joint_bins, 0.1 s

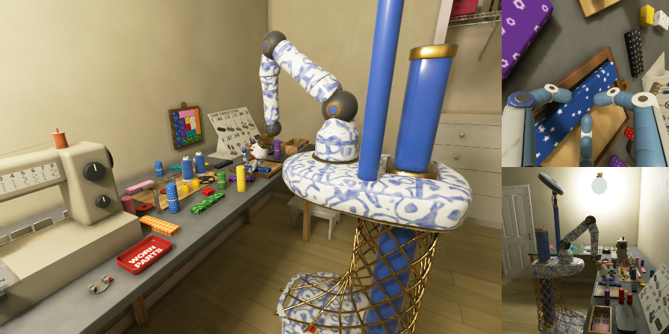R joints 9 44 -11 133 161 34 -117, 494 -129 34, 56 -10 -82, 40 -84 38, 37, tips 0 -30 134, 19 11 132, -23 16 135. Torso joints 583. Base. Camera -111 838 437, 50 -80 -34, -86 -52 -4

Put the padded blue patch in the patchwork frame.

136 129 131 127 116 131 136 39 128 128 128 128 128 128 128 128 128 128 128 128 128
